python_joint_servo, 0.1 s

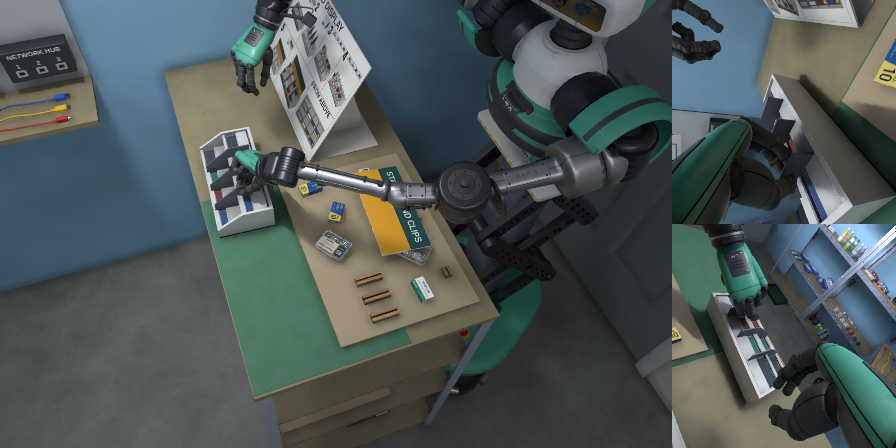R joints 124 64 -123 89 113 -47 -17, 570 -320 1049, 1 1 -100, 85 53 1, 17, tips 15 31 124, 23 63 125, 7 63 125, -10 40 66, -21 38 59. L joints 80 -2 -76 37 95 -44 -80, 668 -116 947, 53 -7 -85, 11 99 -2, 2, tips 15 -38 124, 24 -56 125, 7 -55 125, -10 -43 56, -22 -42 51. Torso joints 292. Base. Camera 756 674 1926, -21 -53 -82, -94 34 3
right.servo_j([2.158, 1.124, -2.154, 1.546, 1.965, -0.823, -0.291])
right.gripper.move(0.017)
right.move_thumb(0.015, 0.031, 0.124)
right.move_index(0.023, 0.063, 0.125)
right.move_middle(0.007, 0.063, 0.125)
right.move_ring(-0.010, 0.040, 0.066)
right.move_little(-0.021, 0.038, 0.059)
left.servo_j([1.393, -0.039, -1.333, 0.649, 1.664, -0.765, -1.402])
left.gripper.move(0.002)
left.move_thumb(0.015, -0.038, 0.124)
left.move_index(0.024, -0.056, 0.125)
left.move_middle(0.007, -0.055, 0.125)
left.move_ring(-0.010, -0.043, 0.056)
left.move_little(-0.022, -0.042, 0.051)
torso.move(0.292)
base.move(0.000, 0.000, 0.000)

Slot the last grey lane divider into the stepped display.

right.gripper.move(0.018)
right.move_middle(0.006, 0.063, 0.125)
right.move_little(-0.021, 0.039, 0.059)
left.servo_j([1.393, -0.038, -1.333, 0.650, 1.664, -0.765, -1.402])
left.gripper.move(0.012)
left.move_thumb(0.015, -0.032, 0.124)
left.move_index(0.024, -0.062, 0.125)
left.move_middle(0.007, -0.063, 0.125)
left.move_ring(-0.010, -0.042, 0.057)
left.move_little(-0.021, -0.041, 0.052)
